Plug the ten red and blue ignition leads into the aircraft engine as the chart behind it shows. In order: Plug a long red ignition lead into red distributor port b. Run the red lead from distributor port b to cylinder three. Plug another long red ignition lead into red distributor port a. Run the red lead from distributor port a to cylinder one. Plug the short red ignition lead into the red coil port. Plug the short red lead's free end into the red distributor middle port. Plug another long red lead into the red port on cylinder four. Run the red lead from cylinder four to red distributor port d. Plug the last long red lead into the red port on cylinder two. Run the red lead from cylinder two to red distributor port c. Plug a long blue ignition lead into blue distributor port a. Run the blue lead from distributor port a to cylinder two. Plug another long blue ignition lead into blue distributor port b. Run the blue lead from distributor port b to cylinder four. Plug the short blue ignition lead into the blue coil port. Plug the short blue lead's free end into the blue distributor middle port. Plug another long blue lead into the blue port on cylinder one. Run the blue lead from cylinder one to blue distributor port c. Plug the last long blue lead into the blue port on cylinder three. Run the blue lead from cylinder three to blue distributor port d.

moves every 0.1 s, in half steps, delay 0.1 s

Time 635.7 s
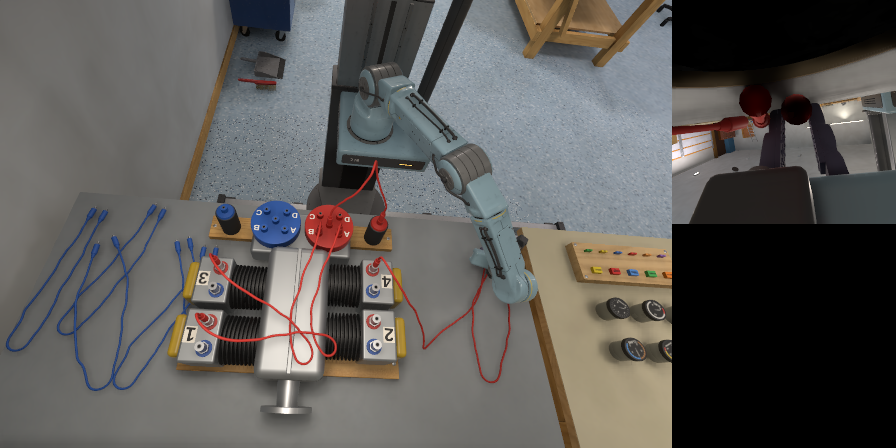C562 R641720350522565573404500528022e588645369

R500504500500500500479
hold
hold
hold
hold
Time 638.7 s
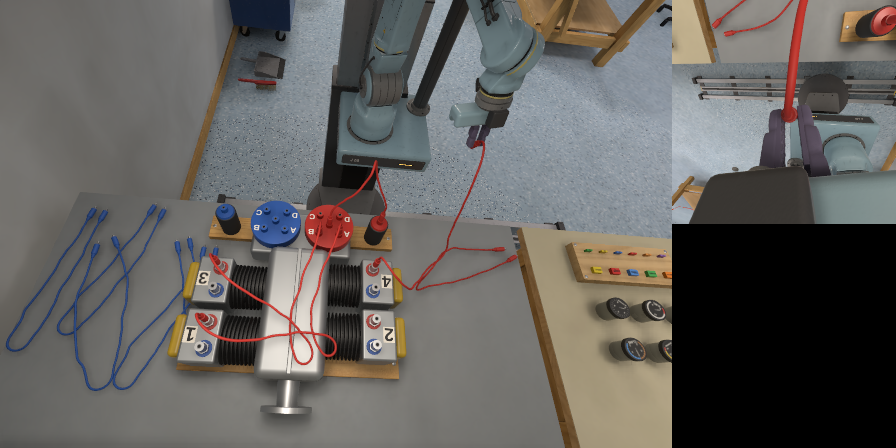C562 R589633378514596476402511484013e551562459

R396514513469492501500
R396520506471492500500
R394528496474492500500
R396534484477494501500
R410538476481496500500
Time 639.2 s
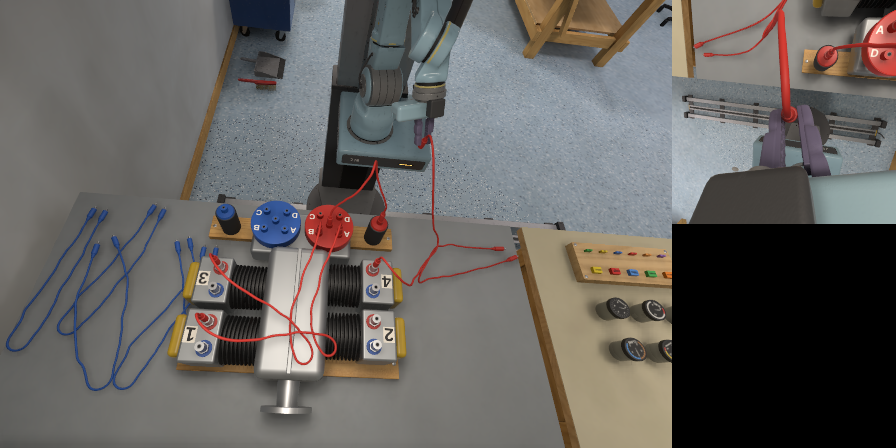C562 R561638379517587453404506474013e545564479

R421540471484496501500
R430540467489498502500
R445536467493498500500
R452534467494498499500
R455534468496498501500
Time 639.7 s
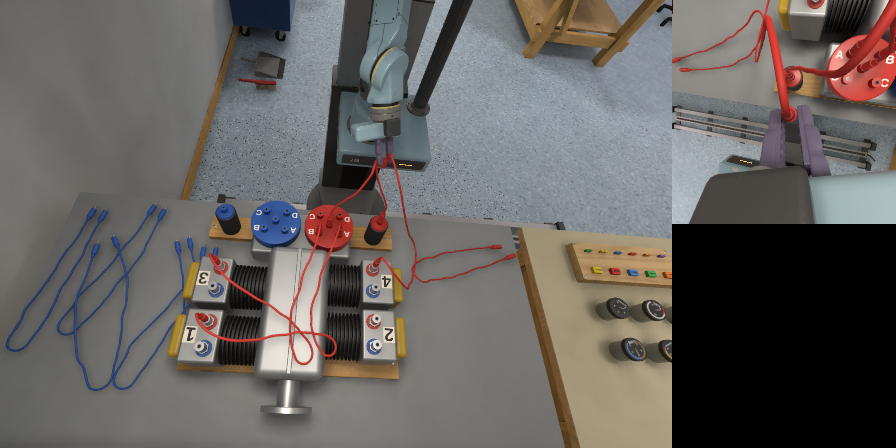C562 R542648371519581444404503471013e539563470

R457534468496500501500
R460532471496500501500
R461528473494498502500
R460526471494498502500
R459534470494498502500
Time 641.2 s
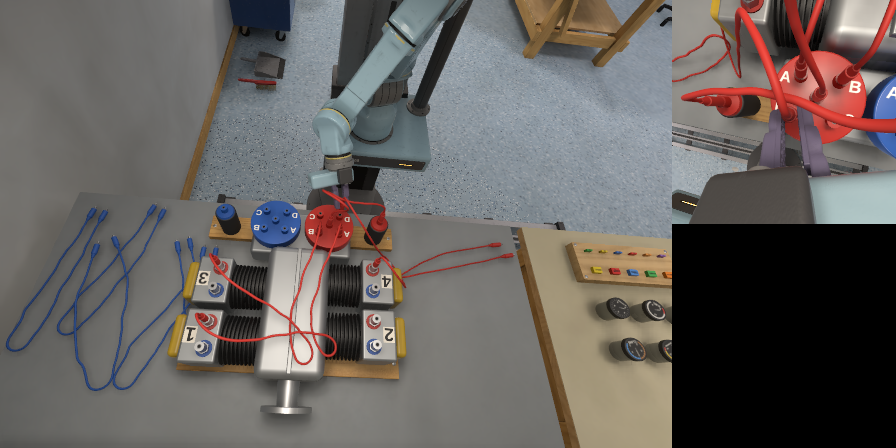C562 R520673356520576439405500469013e555572417

R502518499
R500522500
R500522500
R500518500
R500516500
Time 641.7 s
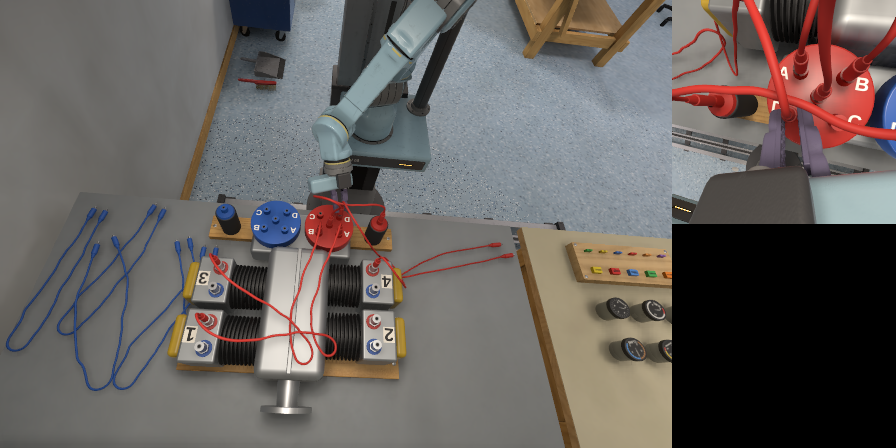C562 R520678356520576439405500469013e555575412

R500520500
R502520499
R502520499
hold
hold
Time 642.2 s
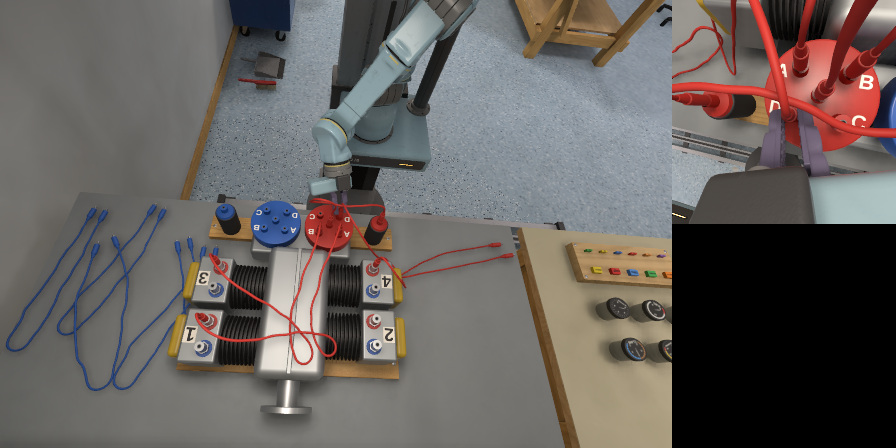C562 R520681356520576437405499469013e554577409

R502504499
R502498499
R502496499
hold
hold
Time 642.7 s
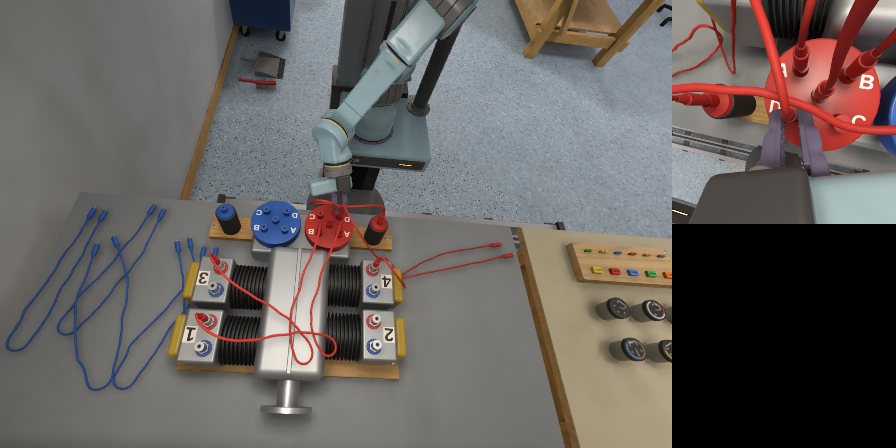C562 R520681356519577439405500469013e555576409

R500496500499500498510
R500496500497500499508
hold
R500500500500500500500
R501502502
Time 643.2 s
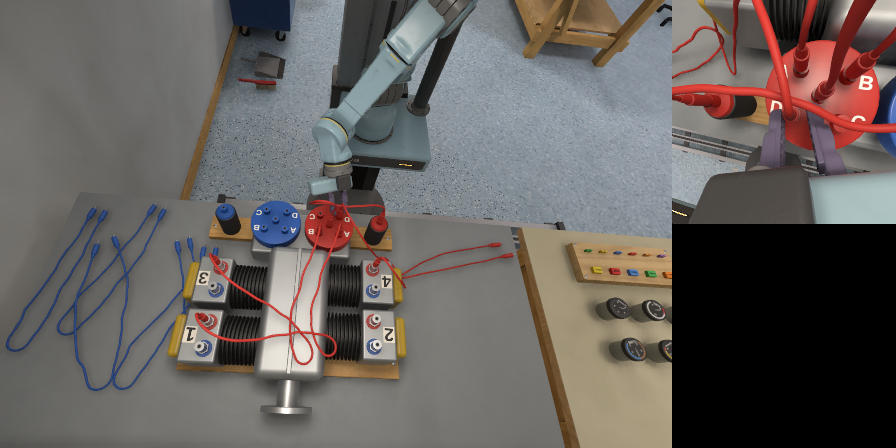C562 R520680356520576438405500469021e555576409

R504502502
R502482511
R495448525
R489422538502500499500
R490416543503502498500
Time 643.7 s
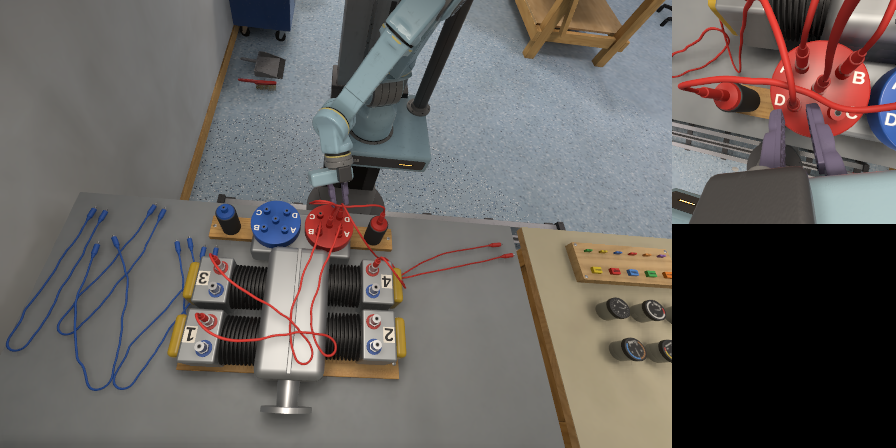C562 R520673360520576438405500469021e554572417

R489422538508506497500
R493432536509508496500
R492440532508508494500
R495444529510510493500
R504454524513512491500
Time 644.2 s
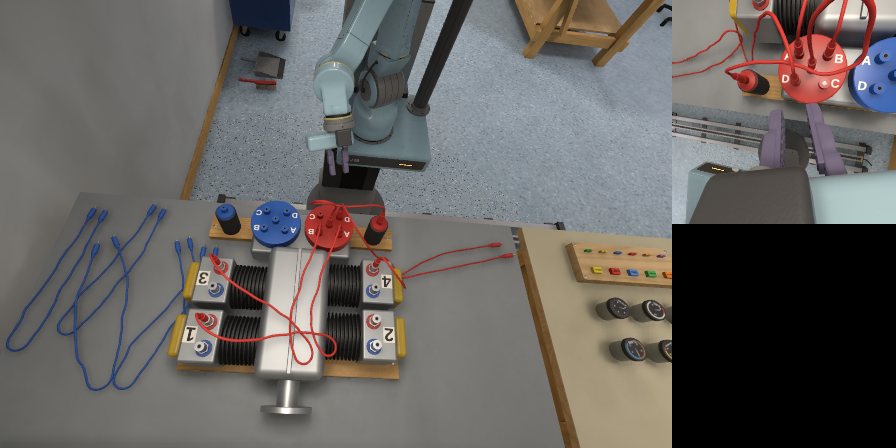C562 R518653370519579442403505475021e545563450

R514460517515514490500e485500558
R520466513518518491500e502500539
R528472513521522488500
R536480507523524485500
R540486502523524485500
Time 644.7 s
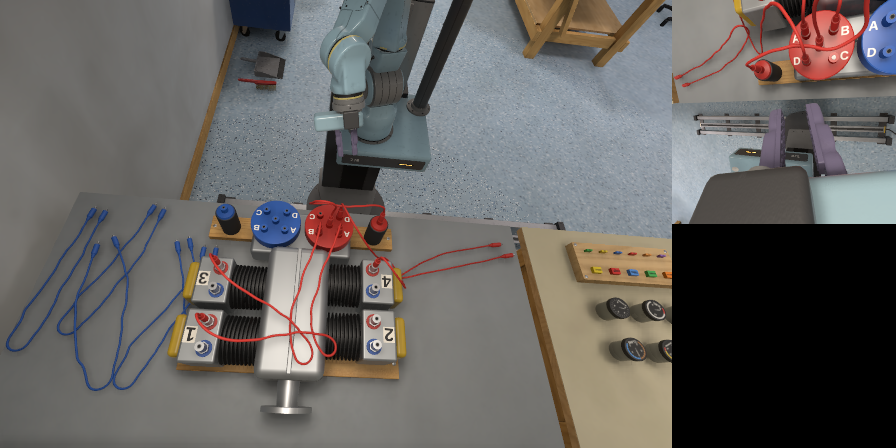C562 R523644374518586453402517493021e540563466

R543490500523524485500
R545494499523524485500
R546498496525524483500
R547498495525524483500
R549500494523524485500
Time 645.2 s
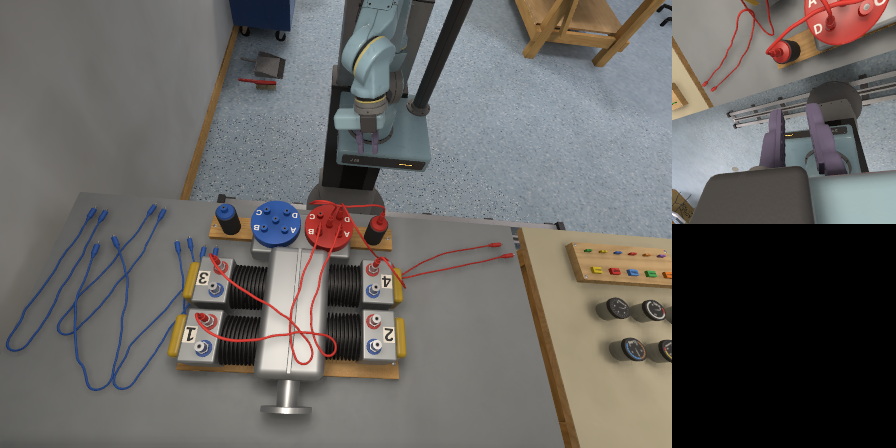C562 R534642374522592468407529521021e543562464

R552504495524524486500
R553506494524524486500
R556508490523524485500
R562512488523524485500
R564516489523524485500
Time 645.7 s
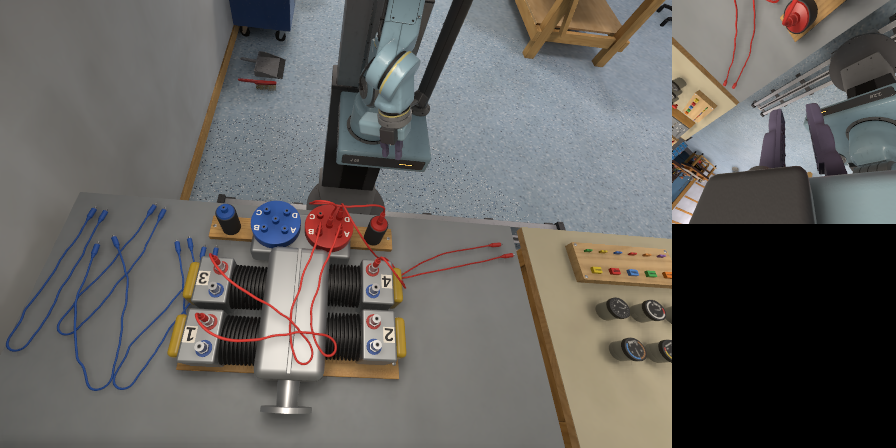C562 R549643372529594484419533549021e546562456

R571520487523524485500
R577528483523524485500
R584534478523524485500
R587540476522522486500
R590546477520520487500
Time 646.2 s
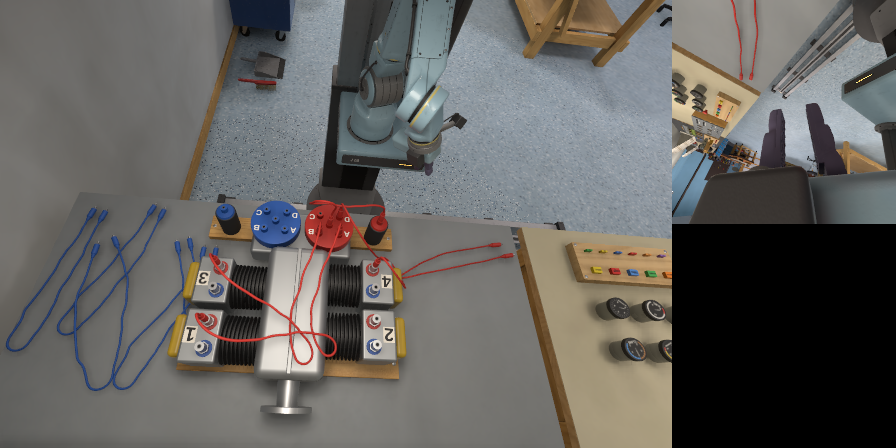C562 R570650368539592497437529572021e552564443

R593552474517518486500
R592556473516518487500
R588556473513516491500
R587556472512514492500e552532437
R588558471511512491500
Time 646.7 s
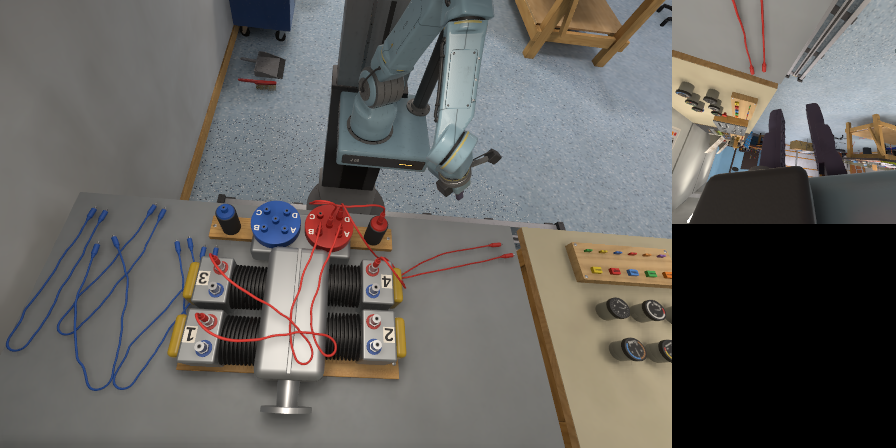C562 R595665361548587504453522586021e562569425

R585558473511512491500
R585556473512512492500
R587558472513514491500
R587558472511514491500
R587558472511512491500
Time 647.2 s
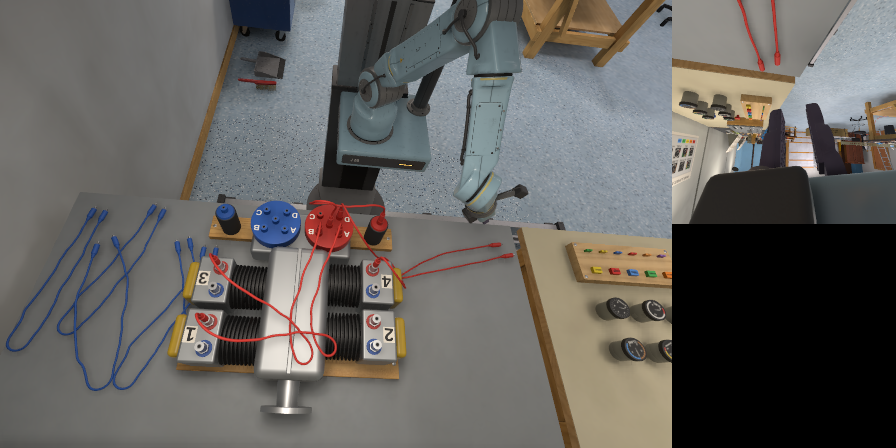C562 R618681354556583508466513593021e576580409

R588558471512512492500
R587558469512514492500
R588558471511514491500
R582558472511512491500
R573562476509510492500e547568466
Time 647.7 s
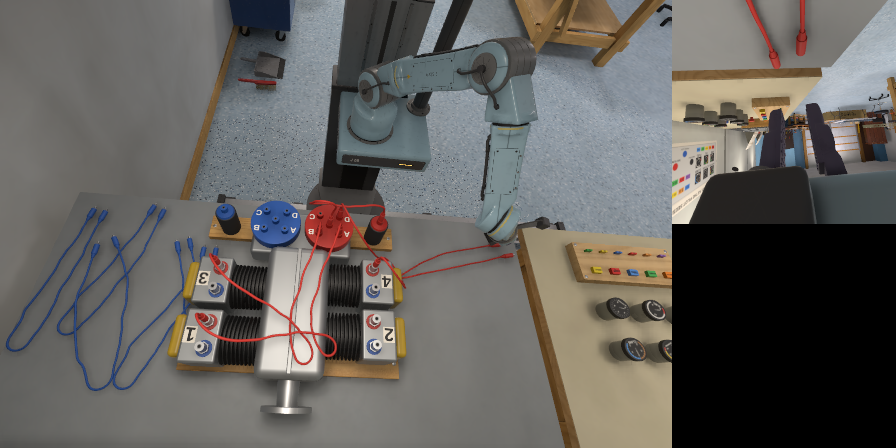C562 R642697347563577511478504598021e590597396

R559564480507510493500
R530562487
R510550493
R501526497
R500508500500500500500
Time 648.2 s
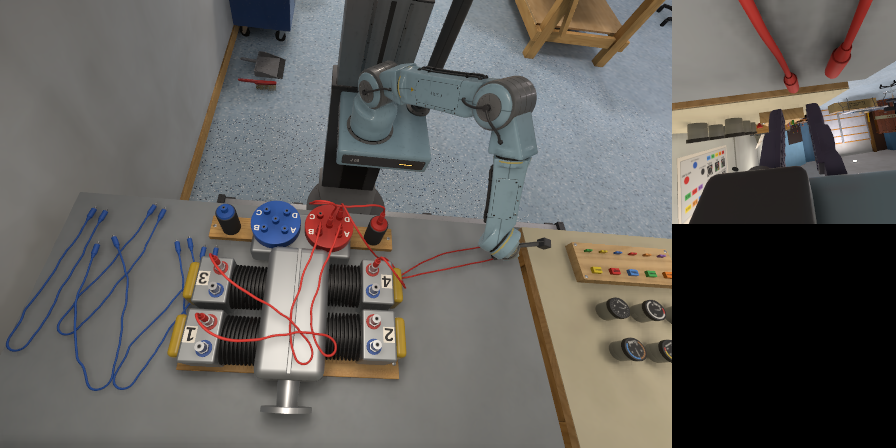C562 R652712344566574511484500599021e598612388

hold
R499500498
hold
hold
R507508503501498490500
R516518506503496479500
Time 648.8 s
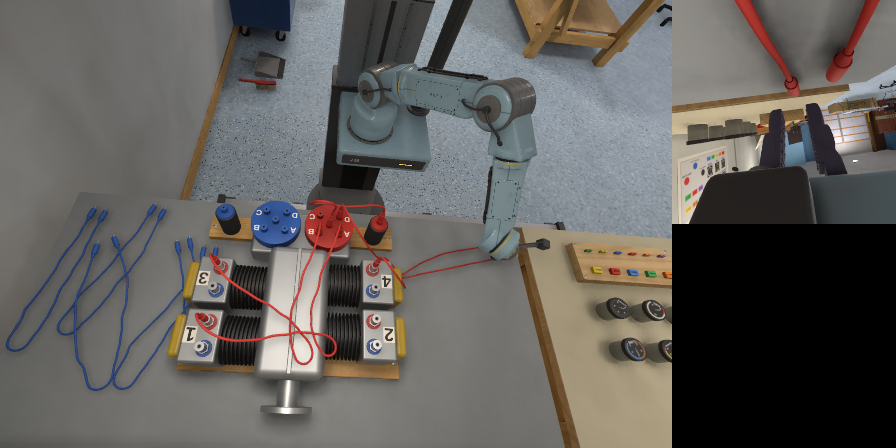C562 R653712344567574511484500599021e598613388

R515526505506496480500
R512524504503498486500
R508522504
R504522502
R503516501
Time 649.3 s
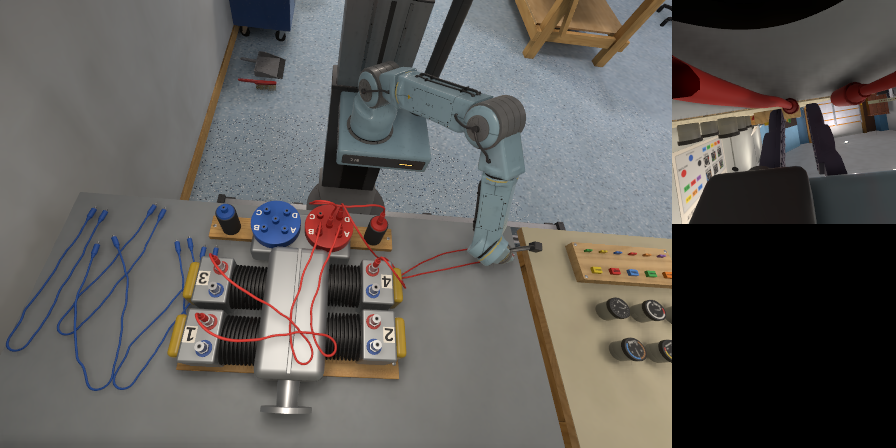C562 R656719345575565514482500598021e595620382

R500506500500498500500
hold
R500502500
R500502500500500500479
hold
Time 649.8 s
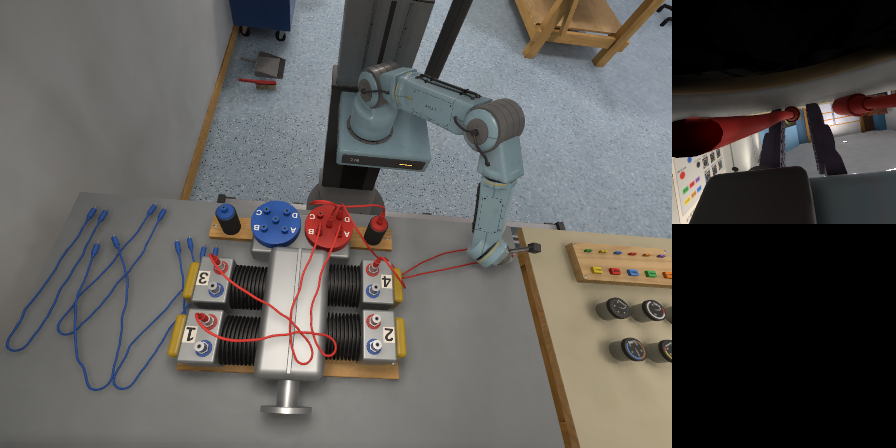C562 R656720345575564515481500598021e596621381

hold
hold
R500500500
R500472500
R499434498498500501500
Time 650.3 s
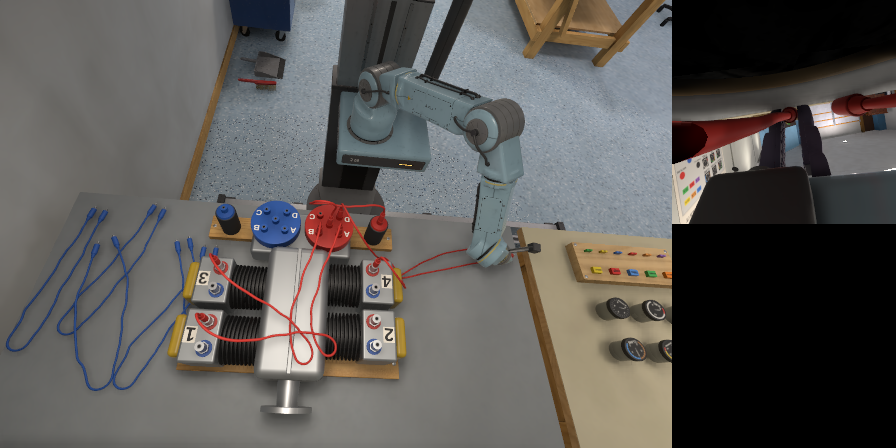C562 R656719345575564515481500598013e596621381

R484410498496498505500
R465410494493494512500
R446418490489492519500
R430424489485490524500
R422426487482488527500
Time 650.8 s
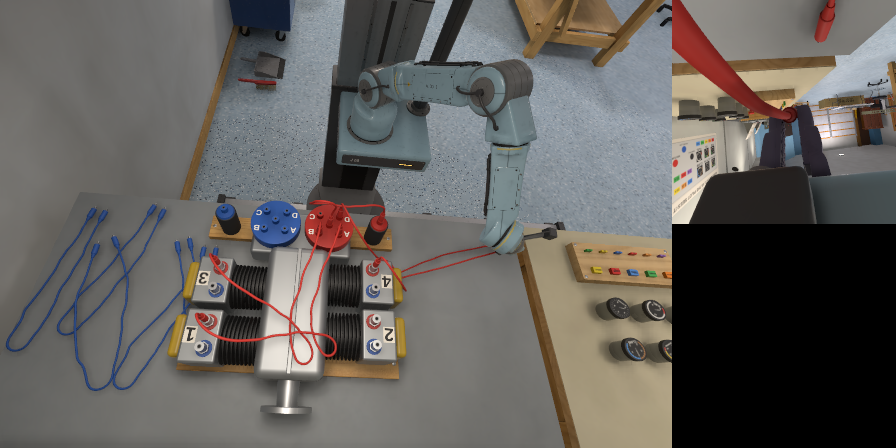C562 R647697343568573513476505597013e592604390

R416426486483486528500
R419428486483486528500
R421428485483486528500
R417428483483486528500
R412430479481486529500
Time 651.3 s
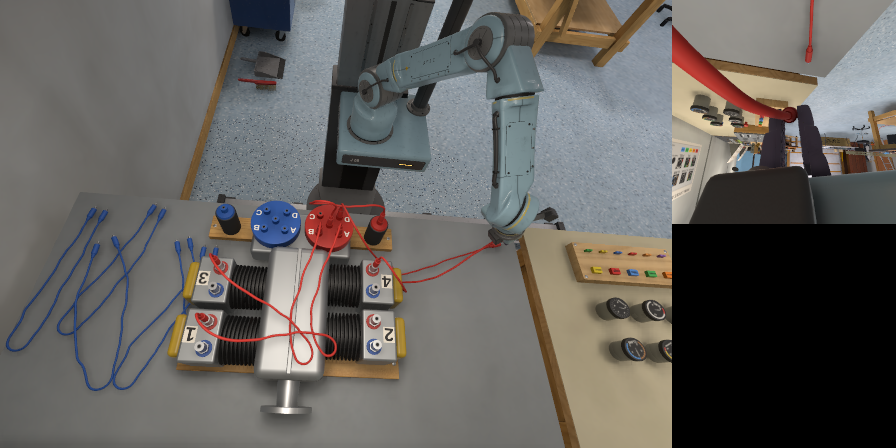C562 R625677339546588506462513591013e585589402

R410436473481488529500
R411442470481488529500
R412452465482486531500
R409456460480486532500e496492512
R410466454479486530500
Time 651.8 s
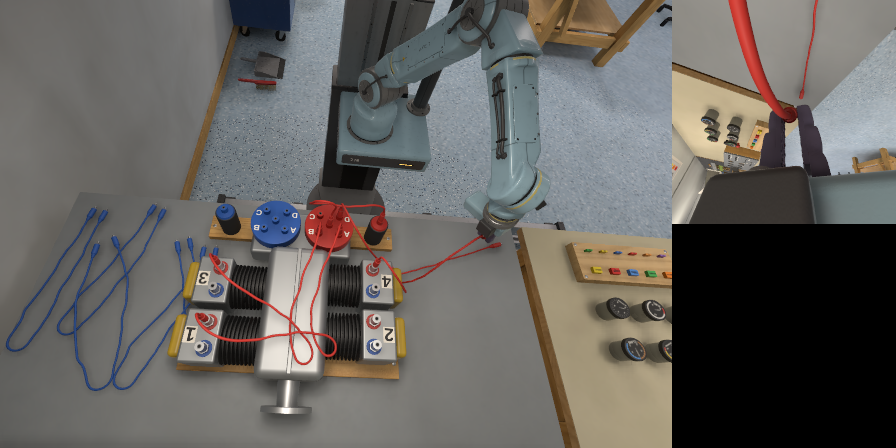C562 R601661331521598494447517583013e580581409

R411472453479486530500
R407480446479486530500
R409486442479486530500
R409494435479486530500
R411502434481486529500
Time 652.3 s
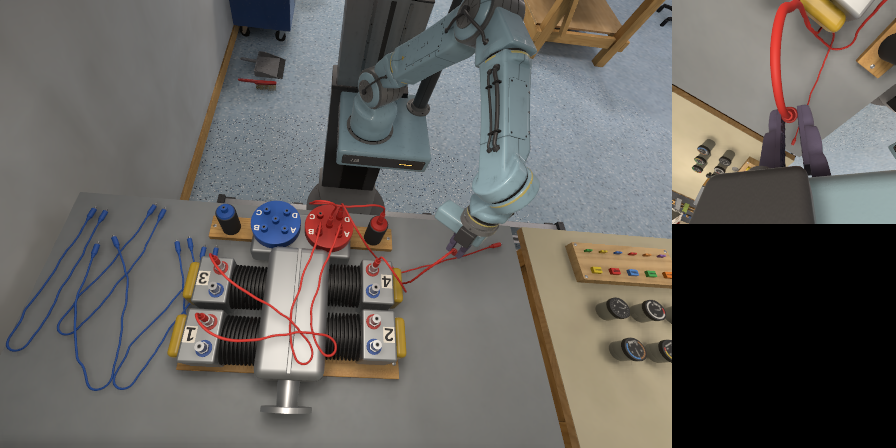C562 R577655317496597476432515572013e578582408

R410506432481486529500
R409508431479486530500
R412508429479486530500
R411510427479486530500
R414516432480488528500
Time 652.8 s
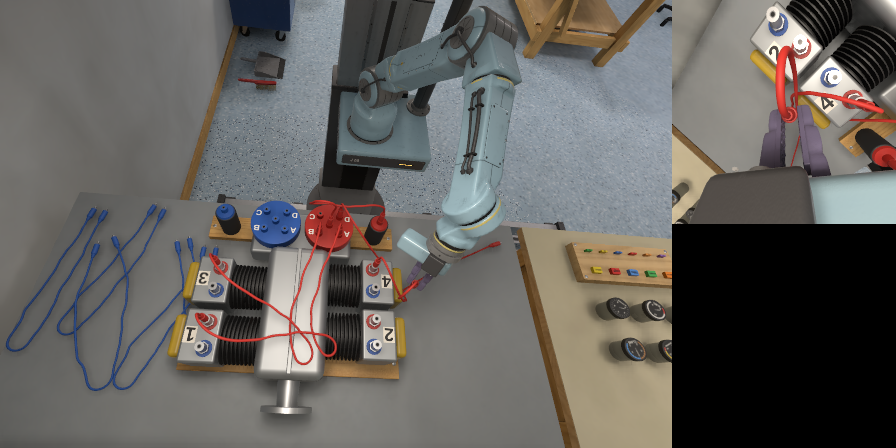C562 R553656298476587458420507560013e576588399

R420522437482488527500
R447538456486492519500
R476552478494496509500
R493542493
R499518498
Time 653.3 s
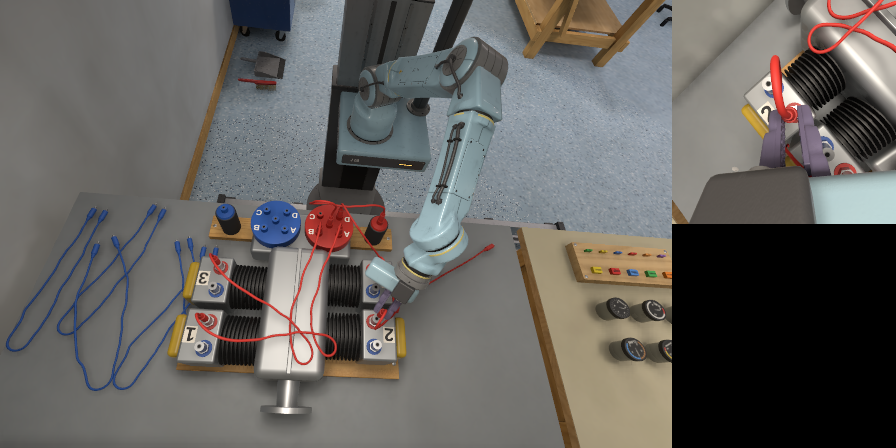C562 R539666287466577446415500553013e573596389

hold
hold
hold
R503506501
R505512504
R504520502501500502500
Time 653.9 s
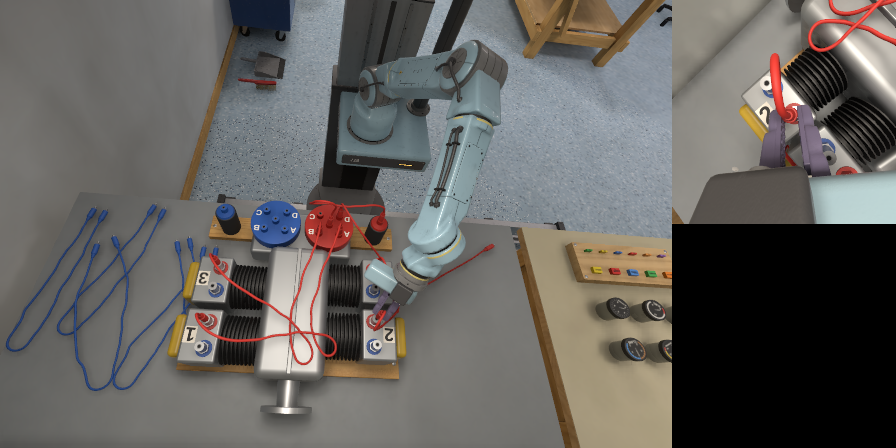C562 R539667287466577446415500553013e574597388

R500524500
R500522500
R500518500
R500518500
R500522500500500500500
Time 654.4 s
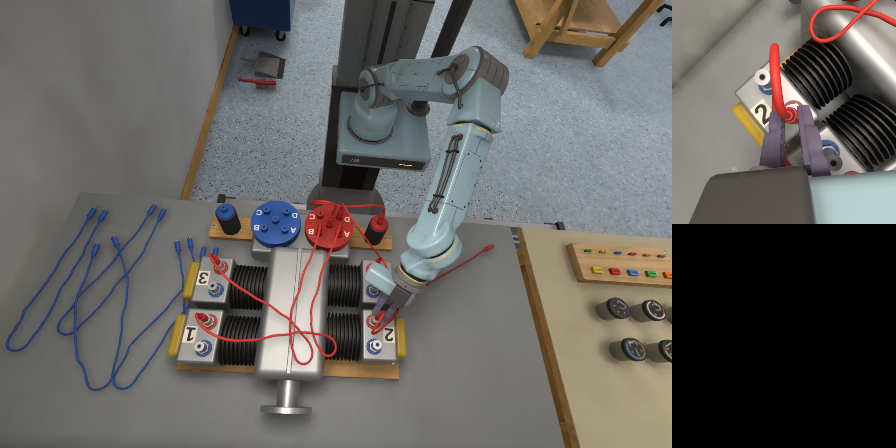C562 R539672287465577446415499553013e575599387

R500522500
R500522500
hold
hold
R500504500
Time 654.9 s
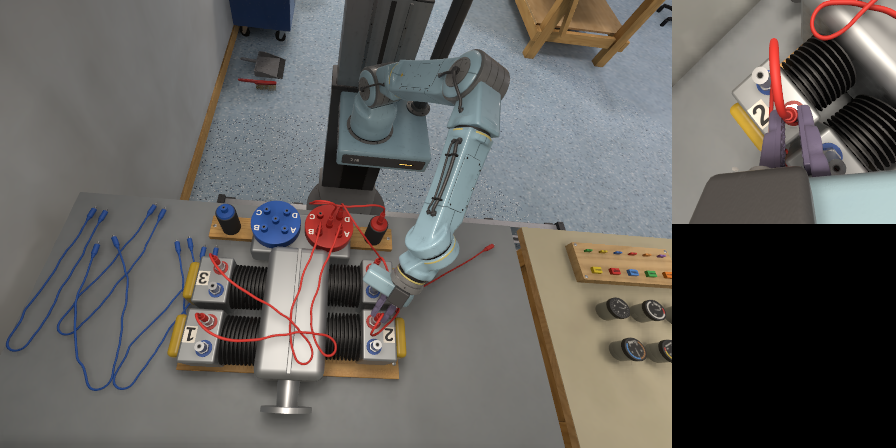C562 R539674287465576445415499553013e576600386

R500498500
R500496500
hold
hold
R500496500500500500510
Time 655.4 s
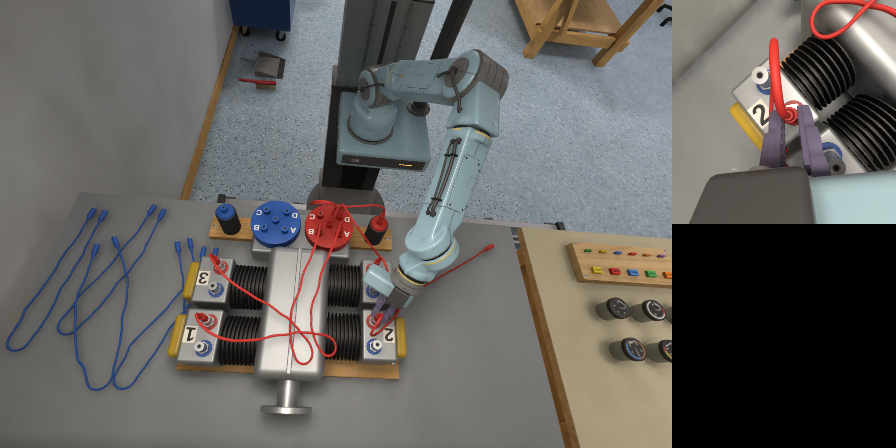C562 R539674287465577446415499553013e575600386

R501496502500500500508
hold
hold
R502502499
R503502498
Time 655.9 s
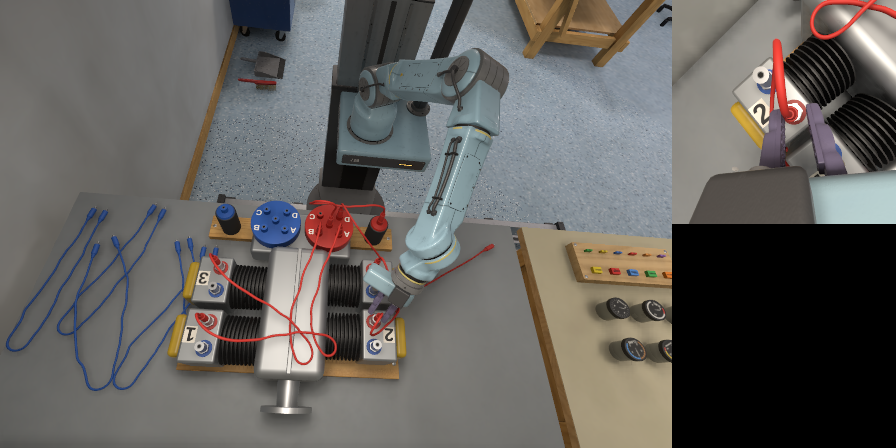C562 R539674287465577446415499553021e575600386

R508484504
R516448521
R533434536503500498500
R557446546511502491500
R577470552519504485500
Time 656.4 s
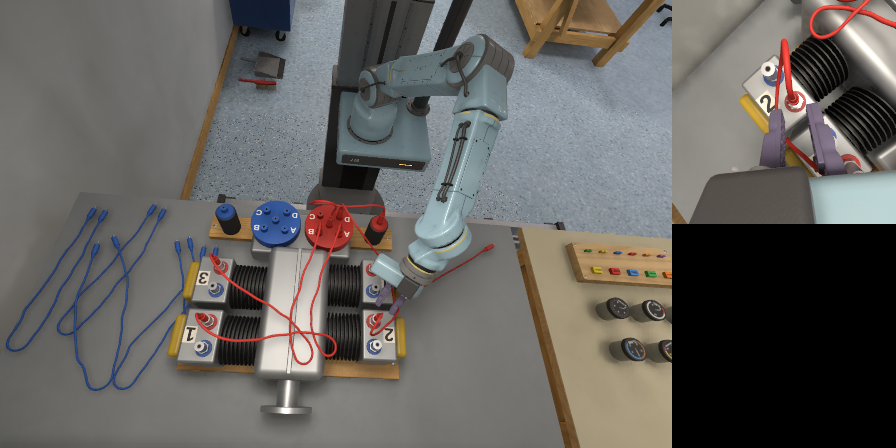C562 R543665291466577447415499553021e577594392

R592492557523504480500
R598510555526504478500
R601514555530506476500
R602512557530506476500
R602510557528504477500
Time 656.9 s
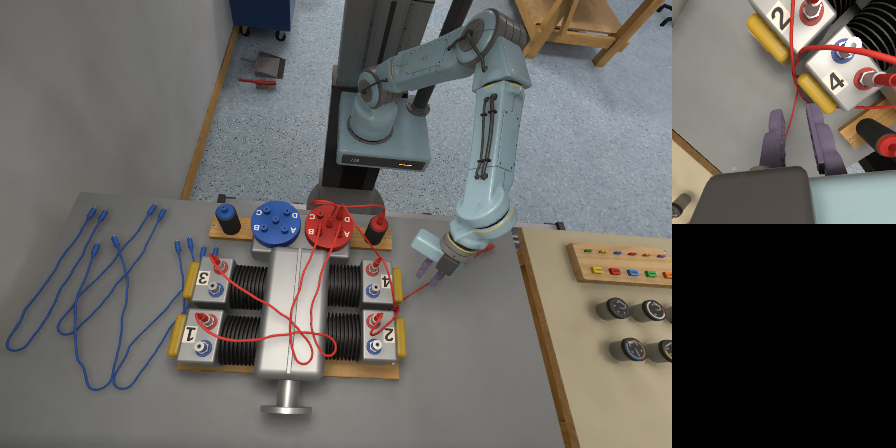C562 R567663306479592466418503557021e581588400

R604512556528504477500
R604514556530506476500
R605520558531506475500
R598524555530504476500
R597530553530504476500
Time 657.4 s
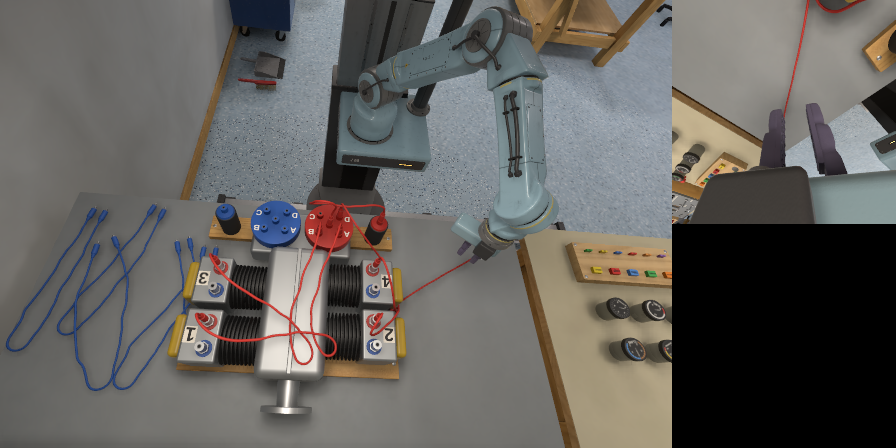C562 R595666322499600492422504562021e584588402

R595534553530506476500e521520488
R590542549530506476500
R587552548530506476500
R578562542528506474500
R571572539530506473500
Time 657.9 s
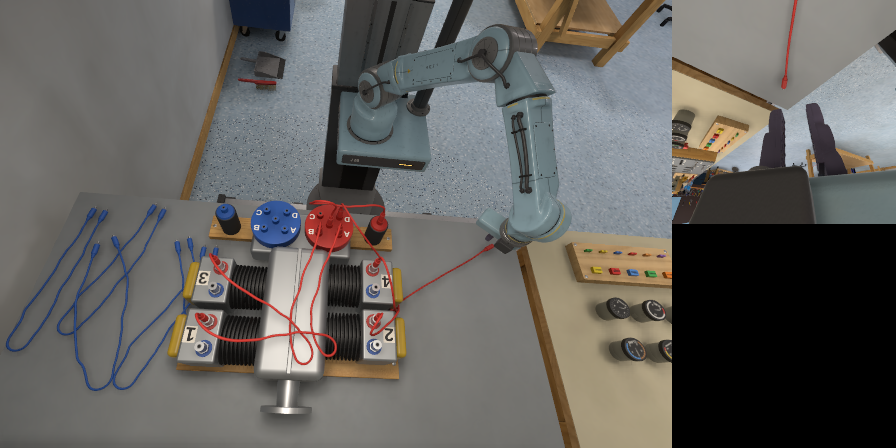C562 R620676336521596518426503567021e589594399

R566584538531506475500
R561588534530504476500
R557586532525504476500
R548586526523506480500
R534582518517504486500
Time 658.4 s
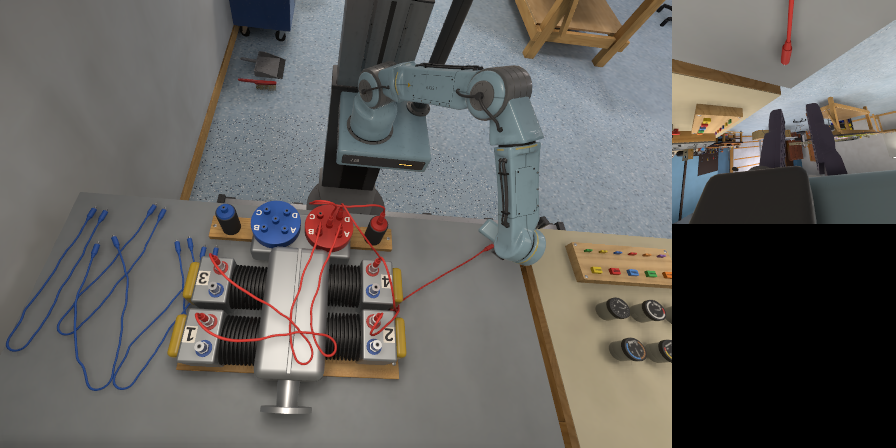C562 R637697346542581540430501571021e592608388

R517572508509502492500
R505552504
hold
R500506500
hold
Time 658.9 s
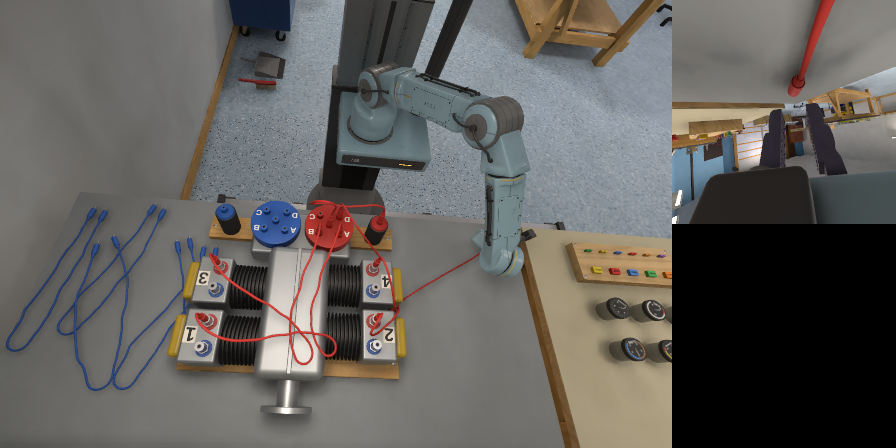C562 R642712349548575546431500572021e594619381

hold
hold
R502498506506514494500
R502498511509526489500
R499500513510532486500e483484499
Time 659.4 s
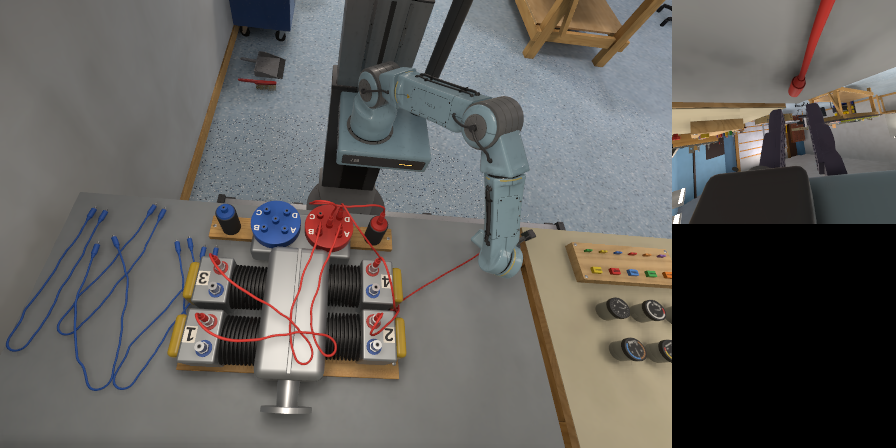C562 R642712349551573545434500575021e593619381

R499504510510532486500
R502518506506520491500
R502532506504510495500
R503534505
R502528503
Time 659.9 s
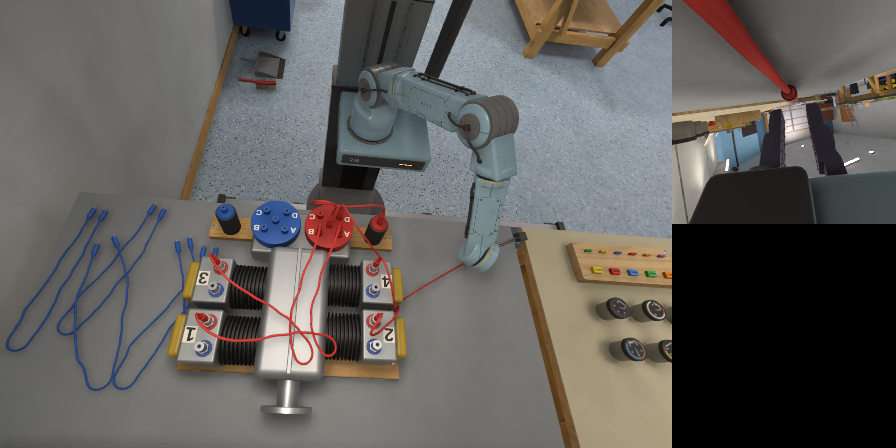C562 R642716351567565537452499588021e590619379

R501516502
hold
hold
R500502500500500500479
hold
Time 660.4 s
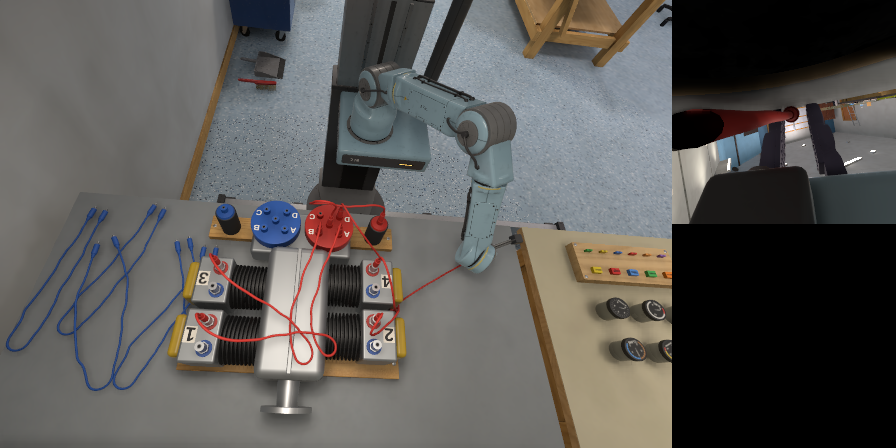C562 R643720352567564537452499588021e590621378

hold
hold
hold
hold
R502496499
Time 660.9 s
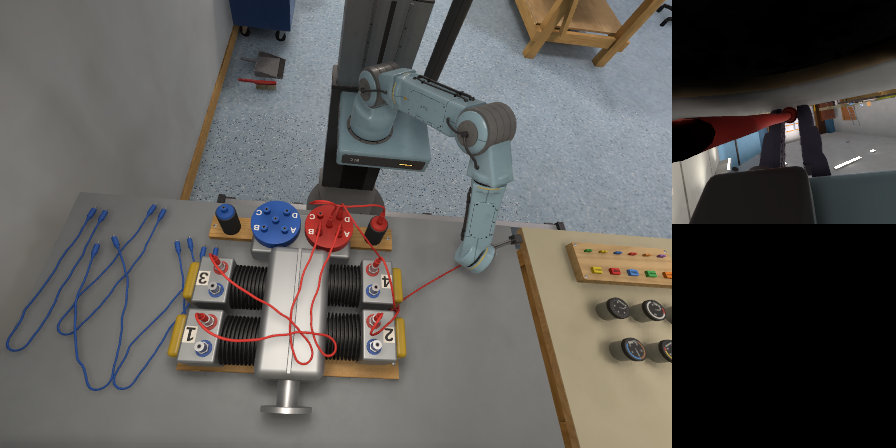C562 R642720352567564537452499588013e590621378

R502464499
R498426501498498501500
R490404507492496503500
R482404509487492506500
R473402513481486508500
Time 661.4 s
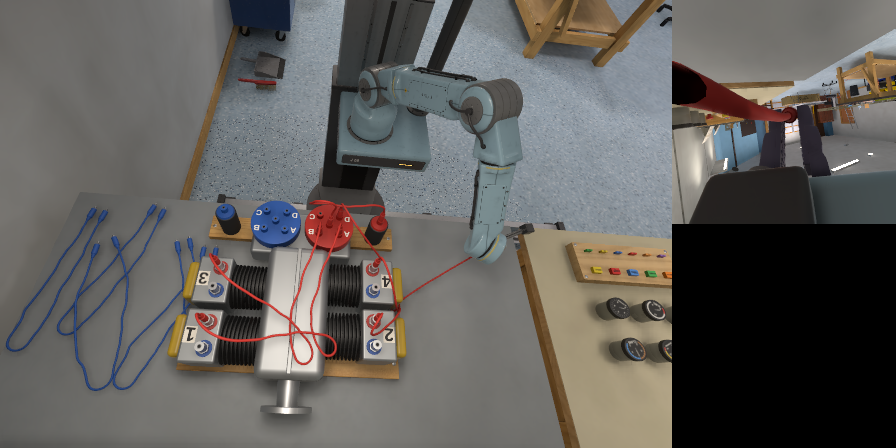C562 R641704353566567536451502587013e588611383

R466402518475480509500
R462400518472480511500
R462402518473480513500
R460402519473480513500
R460400519472480511500
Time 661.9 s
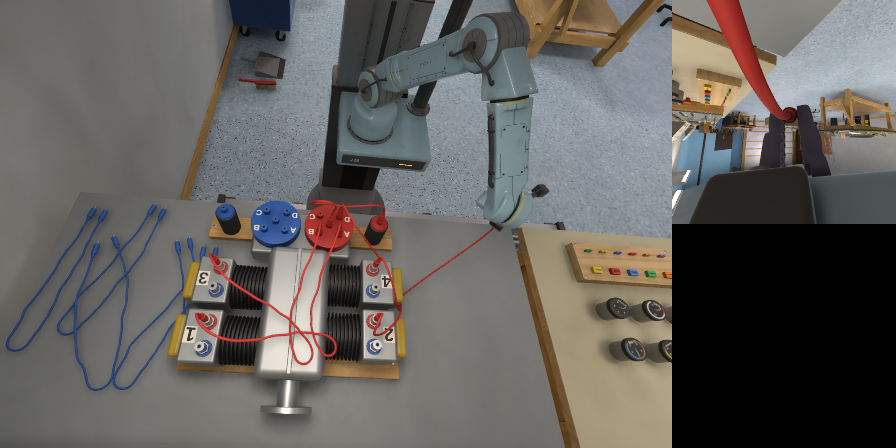C562 R632677357553580528436516575013e582588401

R456402520470480513500
R452408517470478513500
R443414516471478514500
R436418516471480514500
R431430515472480511500
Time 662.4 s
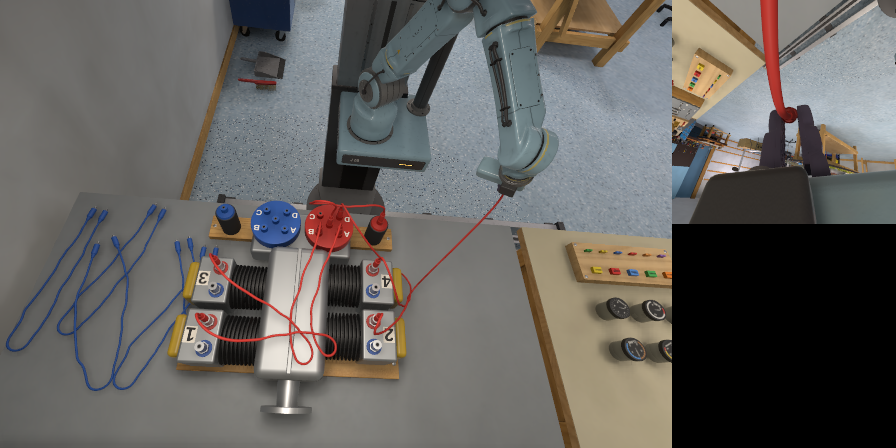C562 R618652362539591513421526555013e572572422

R422438513472478511500
R412448512470480513500
R402454512470480513500
R397466511473480513500
R395476507473482513500
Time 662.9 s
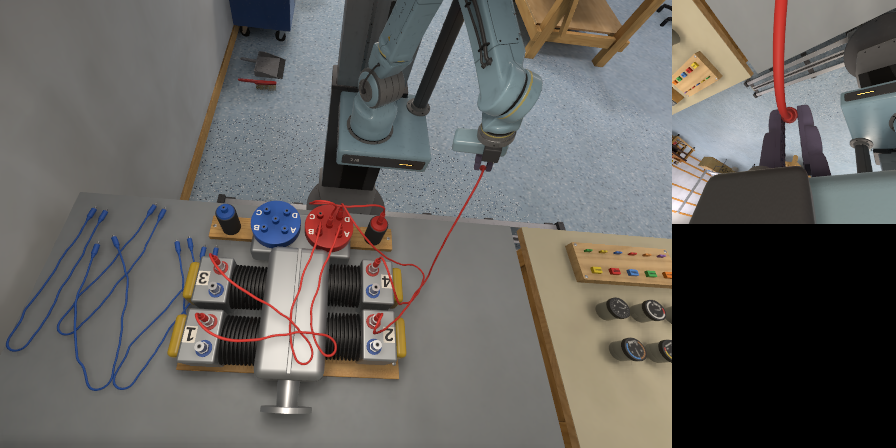C562 R595637365529595494410530531013e558564441

R390486508474482512500
R387492507476482511500
R391498505476484511500
R391500505476484511500
R389500506476484511500
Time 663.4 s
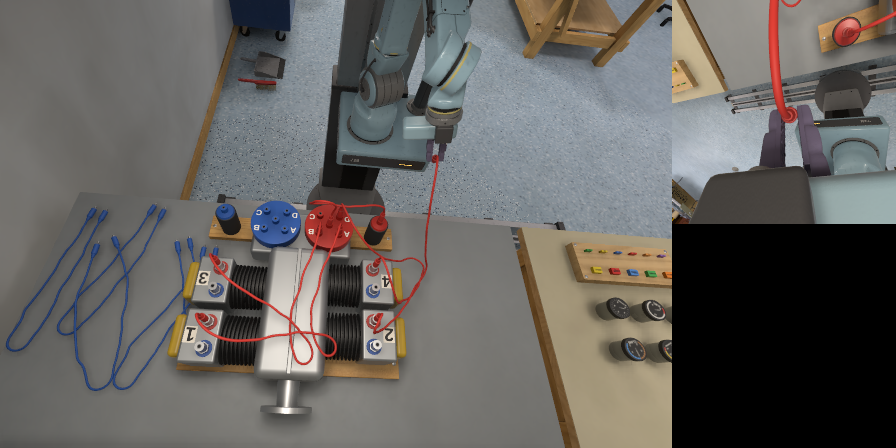C562 R565635367522594475404525508013e548562456

R388502504476484511500
R392506504475484509500e476502525
R393512501475484509500
R397520496476484511500
R403526494478486510500
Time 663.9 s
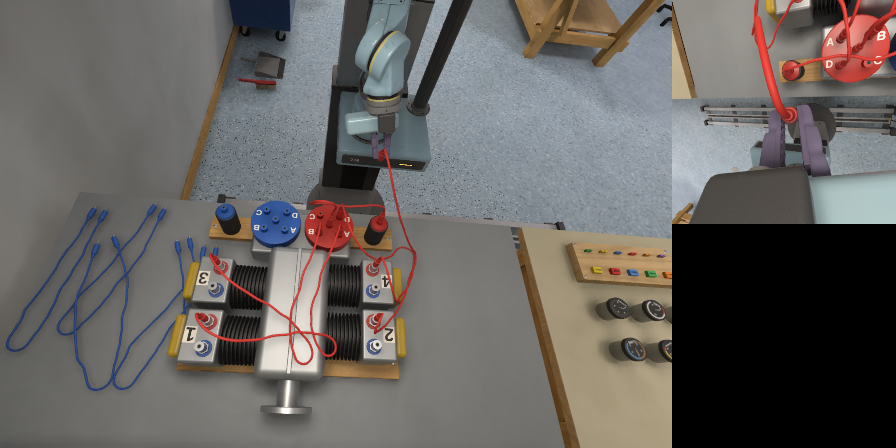C562 R535636367520588458402516488013e542562464

R420534491481488508500
R434542486483490507500
R446544483486490507500
R452554479486490507500
R459566474487492506500
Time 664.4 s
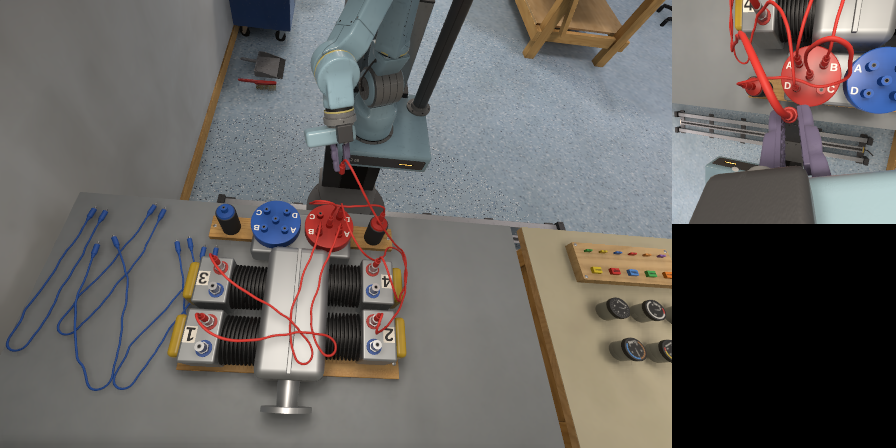C562 R516647364519582446403507476013e544563452

R464576471489492505500e504524390
R468580473489492505500
R474582479491494504500
R487574487
R497556495
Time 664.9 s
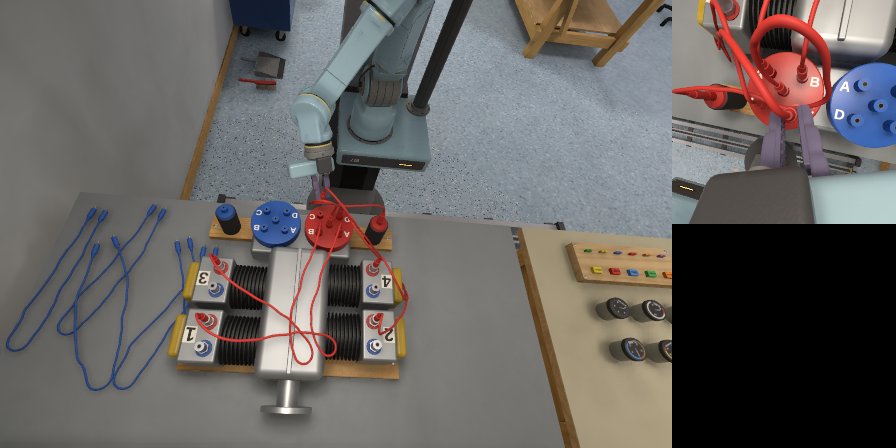C562 R508668357520577440405500469013e545569423

R501526502498500501500
hold
hold
R500500500
hold
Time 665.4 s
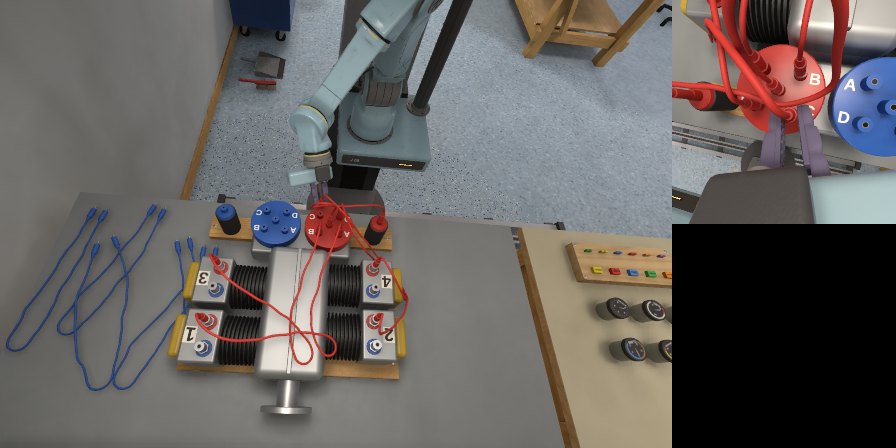C562 R507673357519577439405500469013e543572417

hold
R502506499
R501512497
R501520497
R500522500
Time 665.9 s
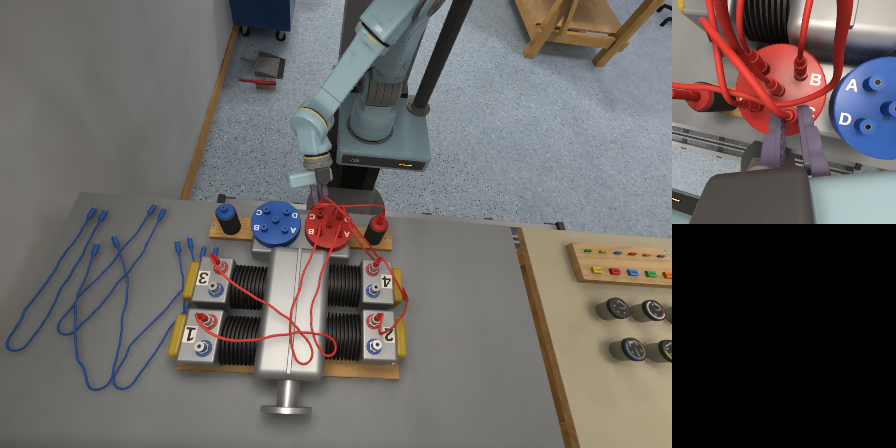C562 R507675356519577439405500469013e543573415

R500522500
R500518500
R500518500
R500518500
R500520500
